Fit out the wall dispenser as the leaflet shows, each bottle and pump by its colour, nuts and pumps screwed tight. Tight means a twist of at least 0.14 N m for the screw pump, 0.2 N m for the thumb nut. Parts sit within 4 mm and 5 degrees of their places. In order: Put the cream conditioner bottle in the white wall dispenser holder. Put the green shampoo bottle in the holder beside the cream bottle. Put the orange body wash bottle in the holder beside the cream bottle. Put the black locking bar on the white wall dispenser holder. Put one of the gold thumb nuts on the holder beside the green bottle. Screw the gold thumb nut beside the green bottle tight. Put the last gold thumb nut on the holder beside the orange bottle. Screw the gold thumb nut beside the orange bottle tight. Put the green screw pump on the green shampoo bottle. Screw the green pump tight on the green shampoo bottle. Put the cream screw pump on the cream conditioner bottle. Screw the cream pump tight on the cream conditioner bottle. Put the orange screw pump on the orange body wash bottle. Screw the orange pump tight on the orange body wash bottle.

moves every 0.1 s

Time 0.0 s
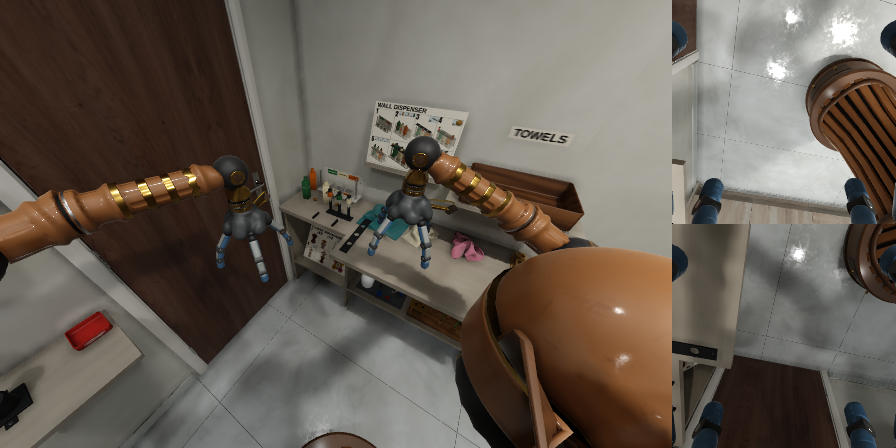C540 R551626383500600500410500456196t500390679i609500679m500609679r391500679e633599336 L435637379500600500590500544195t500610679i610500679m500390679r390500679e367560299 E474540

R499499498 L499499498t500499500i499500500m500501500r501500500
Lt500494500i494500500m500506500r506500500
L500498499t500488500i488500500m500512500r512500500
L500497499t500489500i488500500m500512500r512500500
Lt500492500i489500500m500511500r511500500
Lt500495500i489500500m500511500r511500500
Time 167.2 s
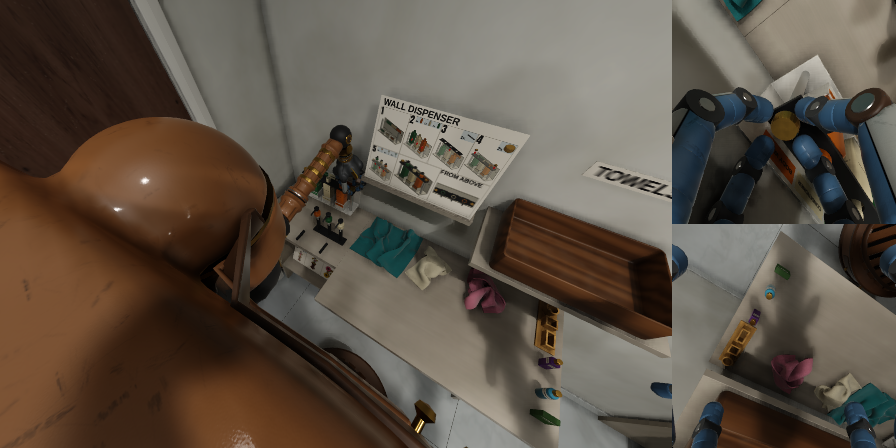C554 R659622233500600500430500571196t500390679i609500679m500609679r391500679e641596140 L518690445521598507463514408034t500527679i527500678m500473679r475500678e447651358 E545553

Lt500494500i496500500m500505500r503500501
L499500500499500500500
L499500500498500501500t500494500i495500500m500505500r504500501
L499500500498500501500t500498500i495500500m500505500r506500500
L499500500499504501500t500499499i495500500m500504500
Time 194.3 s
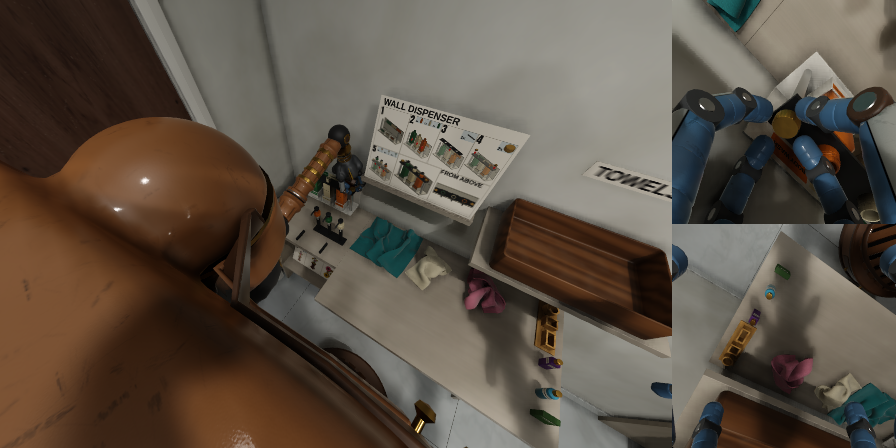C554 R659622233500600500430500571196t500390679i609500679m500609679r391500679e641595140 L518690445523597506453517414033t500527679i527500679m500474678r474499679e447651358 E545553

L500502500497487501500
L499502500499493501500r498501500
hold
Lr497501501
hold
Lt500498500i498500500m500503500r499500501
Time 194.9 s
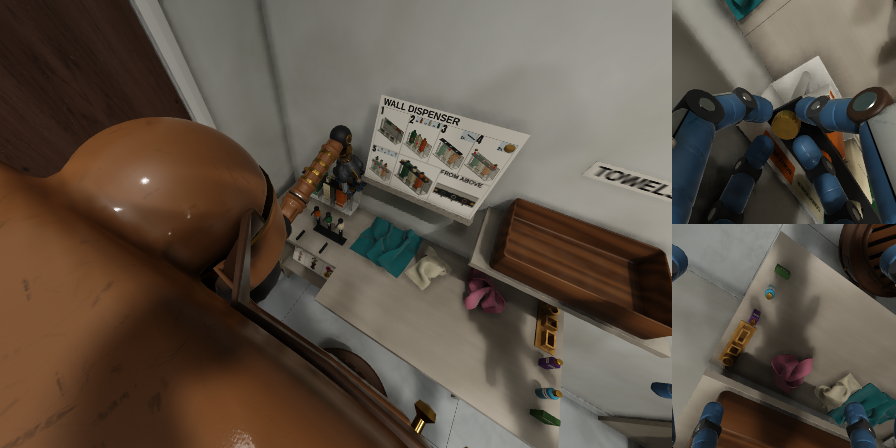C554 R659622233500600500430500571196t500390679i609500679m500609679r391500679e641595140 L518690445521598507464514408034t500527679i527500679m500473679r474500678e448652357 E545553

L499500500499500500500t500495500i495500500m500505500r503500501
L499501500498500501500m500506500
L500501500498501501500t500495500i495500500m500506500r504500501
L500500500498502501500t500495500i495500500r504500500
L499500500500508501500t500498499i497500499m500504498r503500499
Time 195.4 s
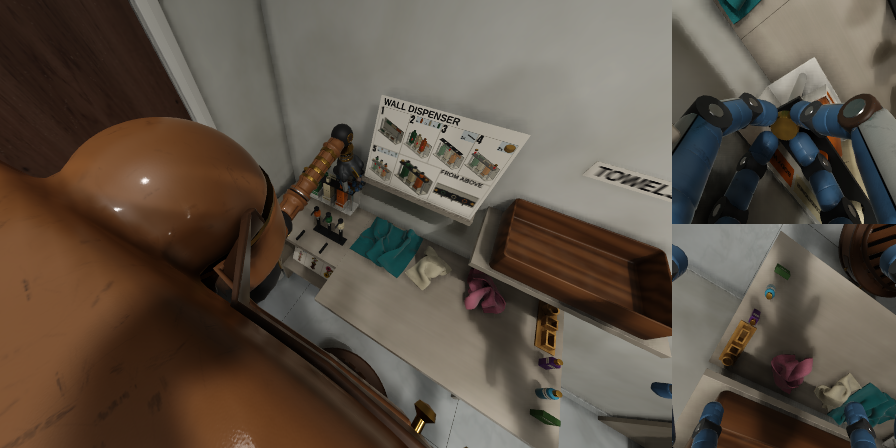C554 R659622233500600500430500571196t500390679i609500679m500609679r391500679e641595140 L518690445519598504461511409022t500521679i521500679m500479680r479500679e449650359 E545553

L499501499503517500500t500494496i491500495m500510494r509500495
L499501499506531501500t500490494i485500491m500517490r515500491e490493505
L499500499509544501500t500489494i484501491m500517490r515500491
L499500500510550501500i486501492r516500491
L499500500510551502500e486486510
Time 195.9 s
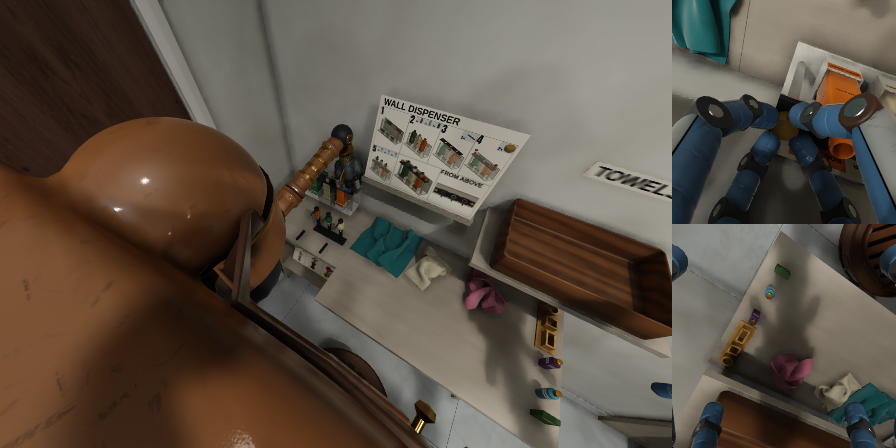C554 R659622233500600500430500571196t500390679i609500679m500609679r391500679e641595140 L518691445519598504410519461019t500520678i519499677m499481678r480500678e444647362 E545553

L499499500510551502500m501516491r515499491
L499499500510551502500r516499491
L499499500510550501500
L499499500510549501500e487484510
L499500500510549501500
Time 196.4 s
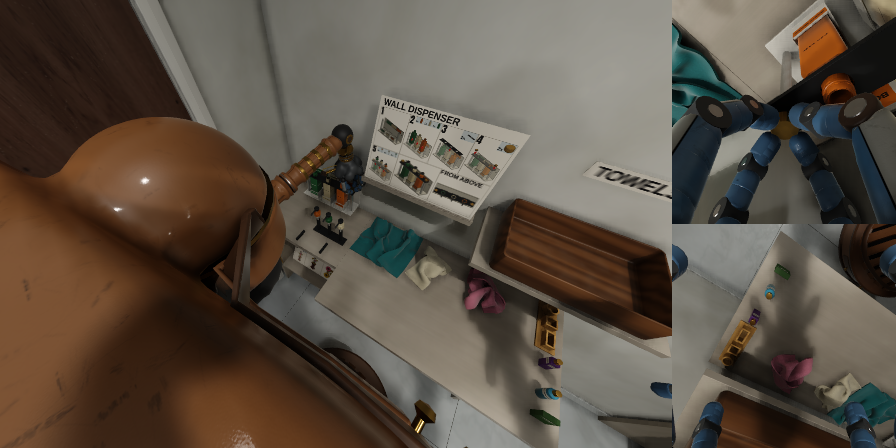C554 R659622233500600500430500571196t500390679i609500679m500609679r391500679e641596140 L518691445519598504417514555019t500520678i519499677m499481678r480500678e436639367 E545553

L499499500510548501500i488502494m502516491r517498490
L500499500510548501500
L500500500510549502500
L500500500510549502500e491482510
L500500500509548501500
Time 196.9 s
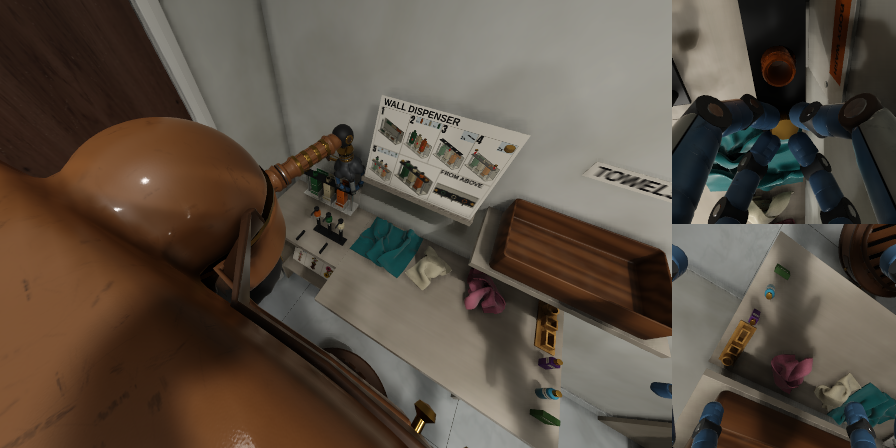C554 R659622233500600500430500571196t500390679i609500679m500609679r391500679e641596140 L518691445518598503496497600020t500521678i519500677m500481678r480500678e430631371 E545553

L500500500508542501500
L500500500507533500500
L500500500505520500500
L500500500502508499500
Lm501515492r515499491
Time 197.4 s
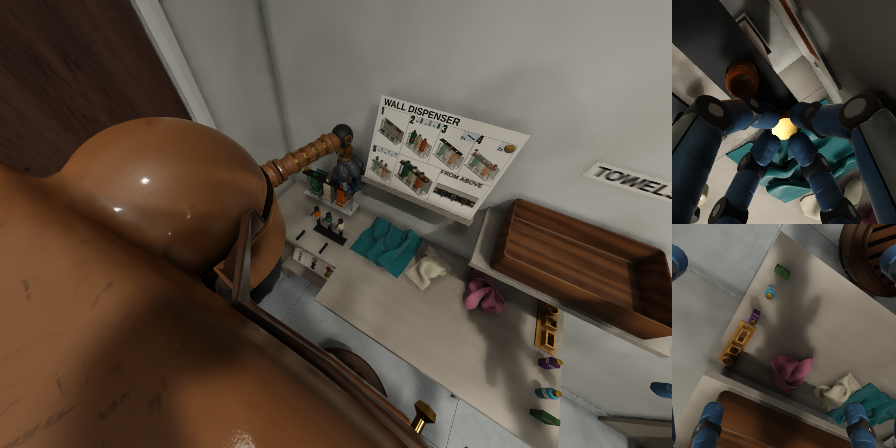C554 R659622233500600500430500571196t500390679i609500679m500609679r391500679e641596140 L518691445519598503538489592019t500520678i519500677m500481678r481500677e427626373 E545553

hold
L500501500500499500500i489501495m501514493r514499493
L500500500501499499500t500495498i494501498m500507497r506500497
L500499500502499498500t500501500i499500500m500501500r499500500
L500498500502499497500i501500500m500499500
L500498500t500502500i501500499m500499499r498500500
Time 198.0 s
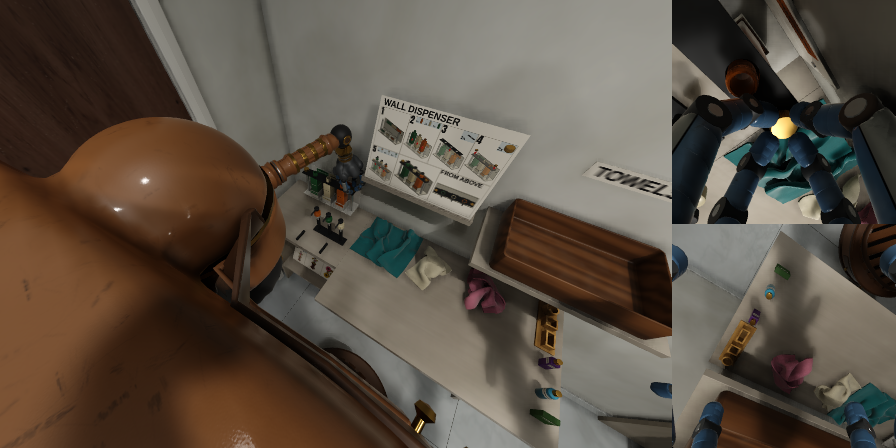C554 R659622233500600500430500571196t500390679i609500679m500609679r391500679e641596140 L518690445521598505537487592022t500521678i520500678m500480679r480499677e426627372 E545553

L500498499500493498500t500503500i502500499m500499499r497500500
L500498499497483498500t500504500i503500499m500498499r496500500
L500498499494471497500i503500500m500498499r497500500
L500499499491459497500i502500500m500498499e508512495
L499499499489453497500m500498500
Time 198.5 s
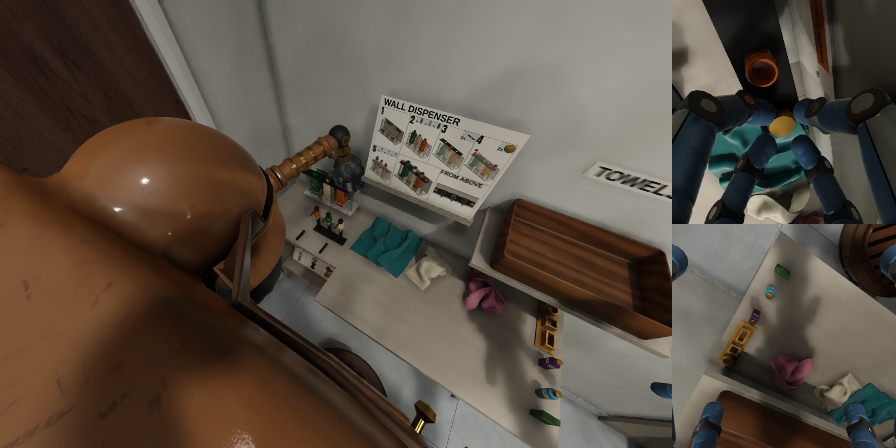C554 R659622233500600500430500571196t500390679i609500679m500609679r391500679e641595140 L518690445523597507495494600029t500525678i524500677m500477677r476499677e427632369 E545553

L499500499489452497500t500501500i501500501m500497501r498500501
L499500499489452497500i502500501r497500501
L499500499488452497500t500501500i502500501m500498501
L500499499489452497500t500501501i502500501r498501501e514511495
L500499499489452497500
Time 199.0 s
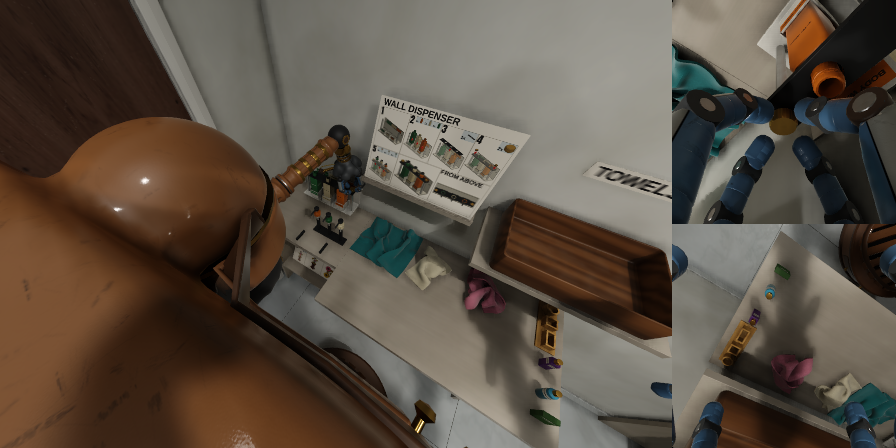C554 R659622233500600500430500571196t500390679i609500679m500609679r391500679e641596140 L518690445523597506418516554033t500527678i526500678m500474678r474499678e433641364 E545553

L499499500489452497500
L500500500488452497500
L500500499489452497500e515510496
L499500499489452497500
L499499499489453497500
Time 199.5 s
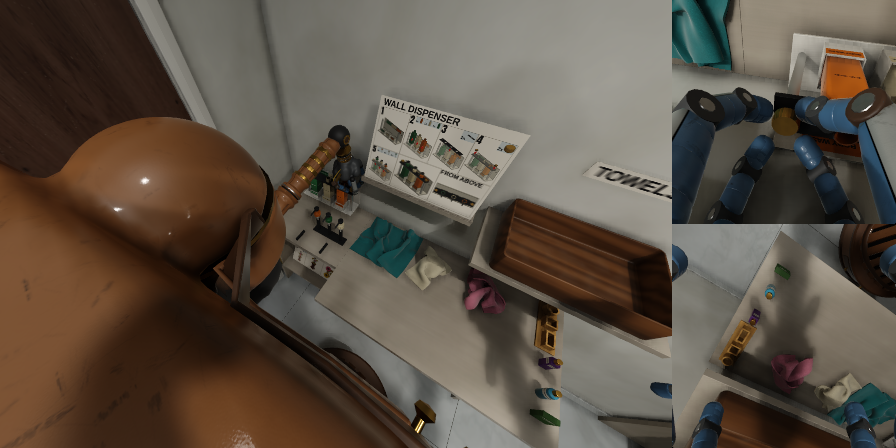C554 R659622233500600500430500571196t500390679i609500679m500609679r391500679e641596140 L518690445523597507410524463034t500527679i527500679m500474678r473500678e441648360 E545553

L499499499489453497500
L500500499490458498500
L500500499492468498500e510504499
L499500500496478499500
L499502500497485501500m499498501
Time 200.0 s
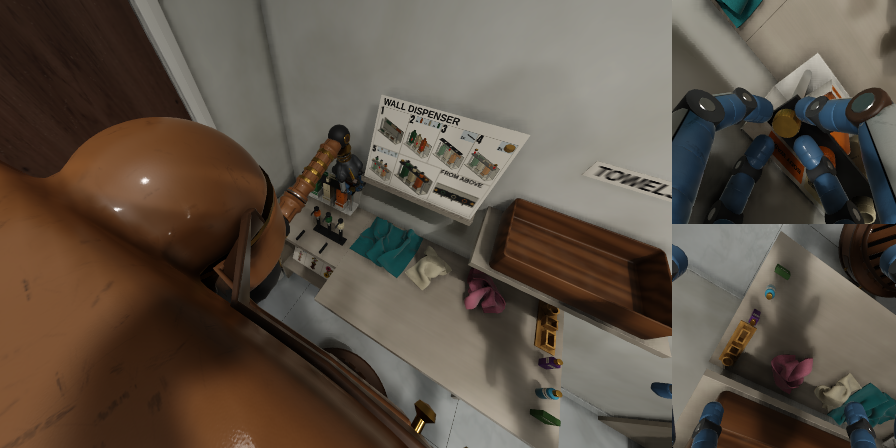C554 R659622233500600500430500571196t500390679i609500679m500609679r391500679e641595140 L518690445523597507457516411033t500527679i527500679m500474678r473500678e447652357 E545553

L499502500498492501500
L499501500
L499500500500499500500r498500501
hold
Lt500499499m500500501
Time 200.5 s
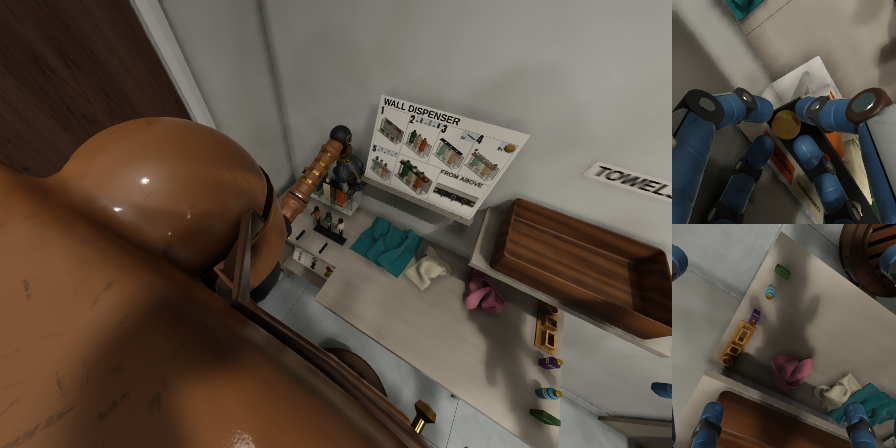C554 R659622233500600500430500571196t500390679i609500679m500609679r391500679e641595140 L518690445521598507464514408034t500527679i527500679m500473679r474500678e448652357 E545553

L499500500499501500500t500494500i496500500m500505500r503500501
L499501500498501501500r504500501
L499501500498500501500t500495500i495500500m500506499r504500500
L500500499498500501500i495500500m500505500r505500500
L500500499500505501500t500500499i495500500m500504500
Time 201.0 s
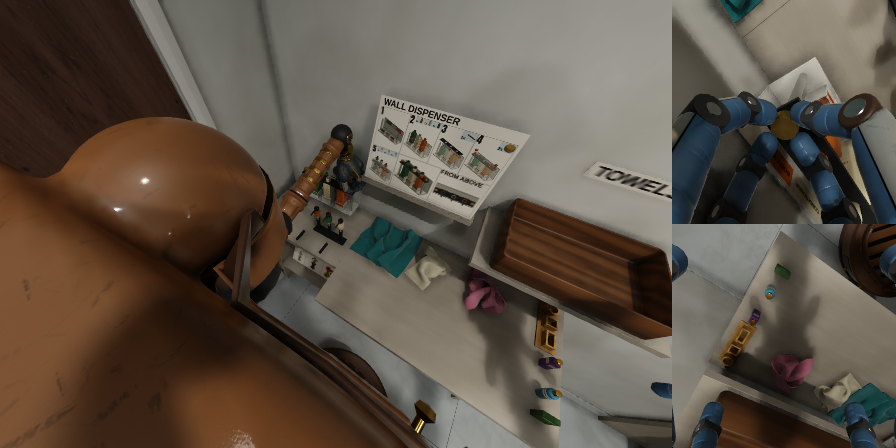C554 R659622233500600500430500571196t500390679i609500679m500609679r391500679e641595140 L518690445519598504463511408023t500521679i522500679m500479679r478500679e449651359 E545553

L499501500502513501500t500495498i495500497m500506497r507500497
L499501500505526501500t500491496i490500494m501511493r512500493
L499501499508540501500t500487494i484500490m501516490r517499490e488490507
L499500499509548501500i485501491
L499500500510551502500
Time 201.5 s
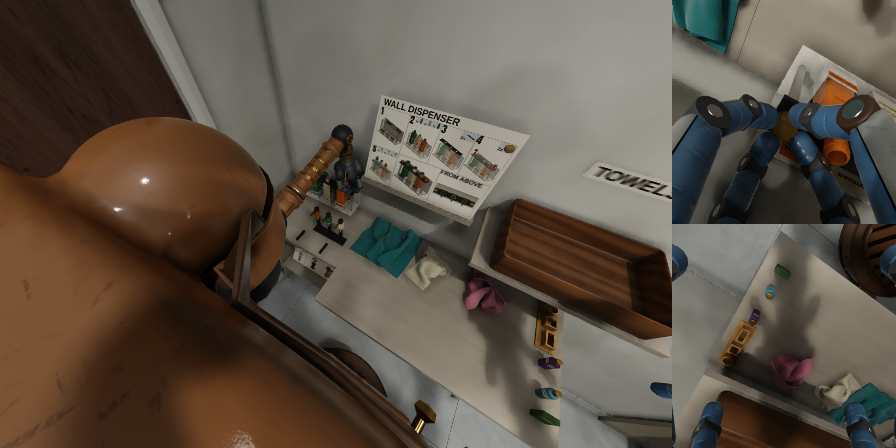C554 R659623233500600500430500571196t500390679i609500679m500609679r391500679e641596140 L518691445519598504419518445019t500519678i519499677m499480678r480500679e444647362 E545553

L500500500510551502500
L500500500510551501500i487502493m501516491r517500490e486485511
L500500500510550501500
L499499500510549501500
L499499500510549501500
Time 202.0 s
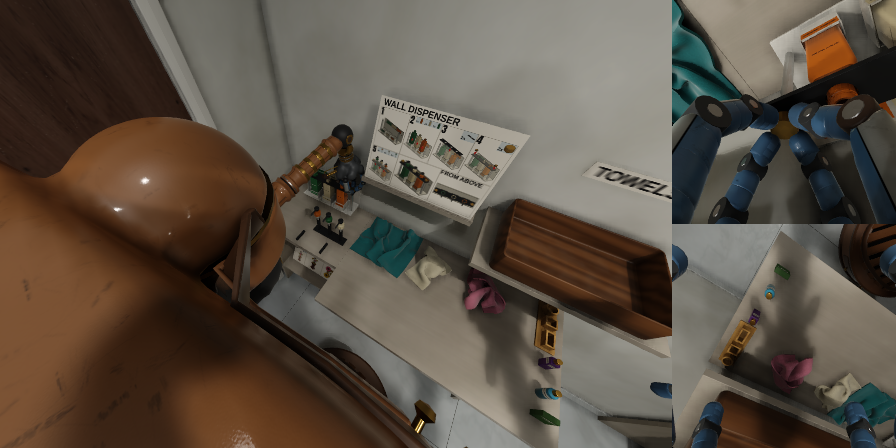C554 R659623233500600500430500571196t500390679i609500679m500609679r391500679e641596140 L518691445519598504409516539019t500519678i519499677m499480678r480501679e436640366 E545553

L500500500510549502500e489484510
L500500500510548502500
L500500500509548501500
L500500500509549501500i489502495r517498490
L500500500510549501500
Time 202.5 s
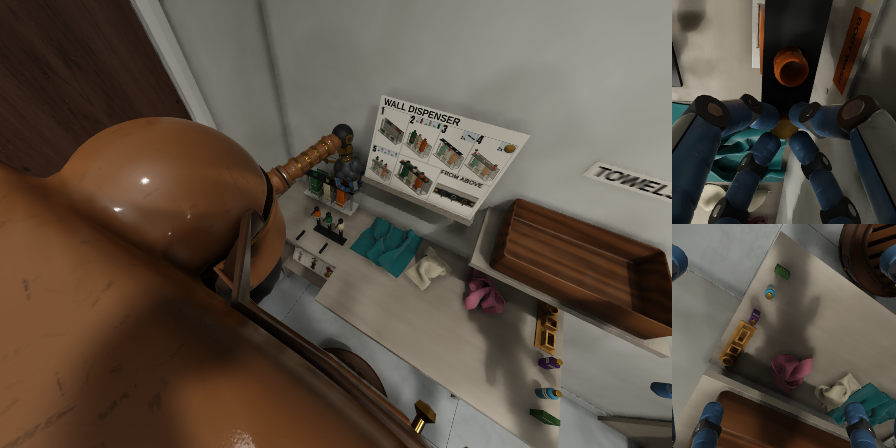C554 R659622233500600500430500571196t500390679i609500679m500609679r391500679e641596140 L518691445518598503479501598019t500520679i519500677m499481678r481501678e431632371 E545553

L500500500510545501500e491485508
L499500500508536501500
L499500500505526500500
L500500500502513499500t500488493m502514493
L500500500501503499500
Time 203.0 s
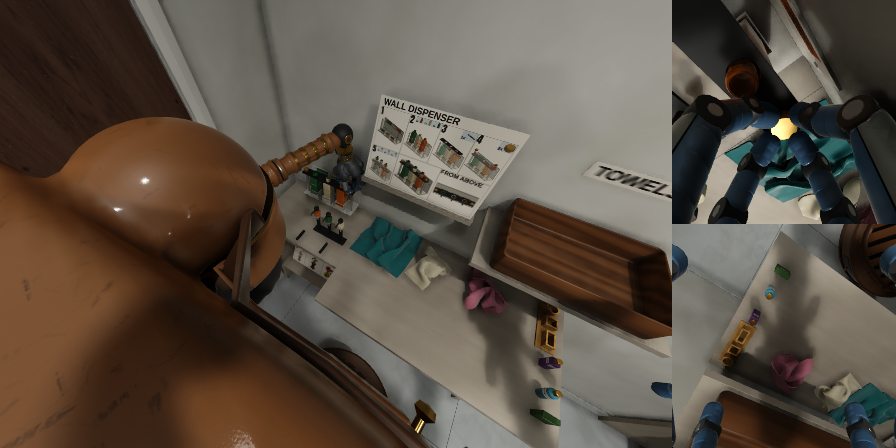C554 R659622233500600500430500571196t500390679i609500679m500609679r391500679e641595140 L518691445519598503537490592019t500520679i519500677m500481677r481500678e427626373 E545553

hold
hold
L500500500501499499500t500492496i492501496m501510495r510499495
L499499499502499498500t500498499i498500499m500503499r502500499
L499498499502499497500t500502501i500500499m499500500r498500501
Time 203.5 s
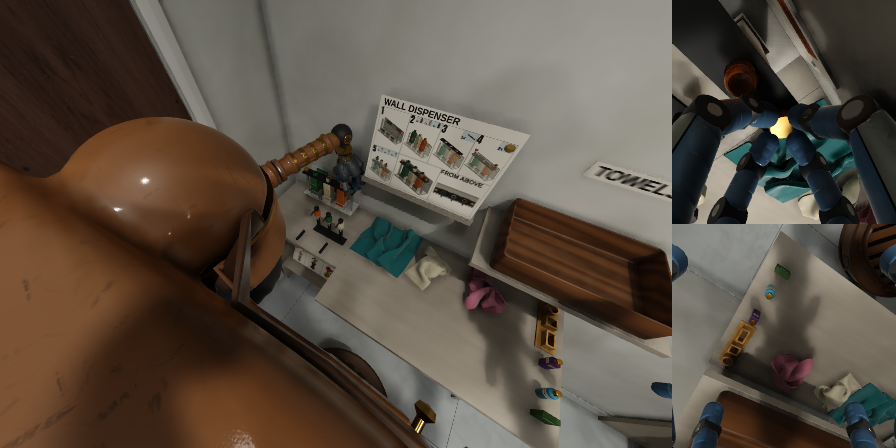C554 R659622233500600500430500571196t500390679i609500679m500609679r391500679e641595140 L518690445520598505537488592019t500519678i520500678m500480678r484500676e426627372 E545553

L499498500501498497500t500503500i501500499m500499499r496500501
L499498500498488498500t500503500i501500499m500498499r496500501
L500499499495477498500t500503500i502500500m500498499r496500500
L500499499492465498500t500505500i504500501m500496500r494500501
L500499499490456497500i504500501m500494501r494500501
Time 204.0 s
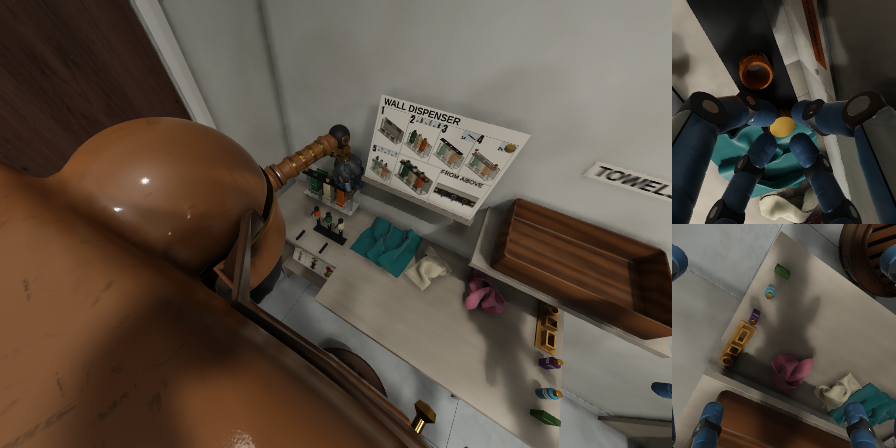C554 R659622233500600500430500571196t500390679i609500679m500609679r391500679e641595140 L518690445523597506504493600027t500524678i523500677m500477678r478500677e427631369 E545553

L500499499490453497500t500503500i503500501m500496501e511514494
L499500499489453497500i502500501
L499499499489452497500i502500501
L499500499488451497500r499500501
L500500499488450497500e515512494
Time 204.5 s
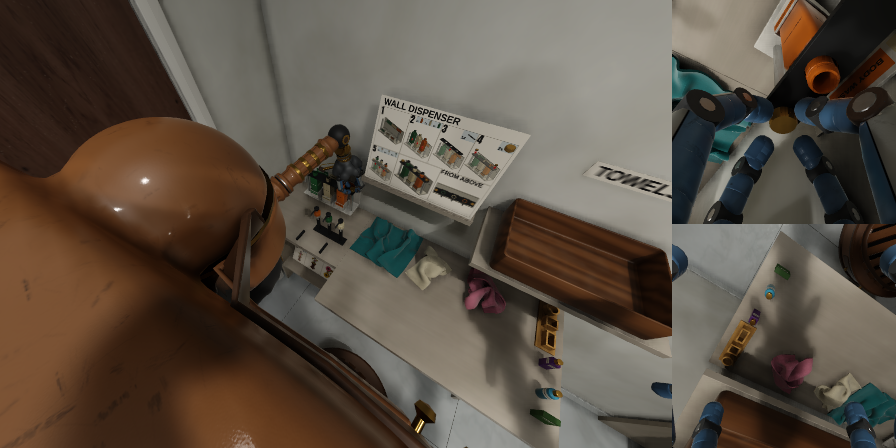C554 R659622233500600500430500571196t500390679i609500679m500609679r391500679e641595140 L518689445523597506423514562034t500527678i527500679m500473678r474500679e433640365 E545553

L500500499488450497500
L499499500489450497500
L499499499489451497500
L499499499489454497500
L500500499491463498500e512506498
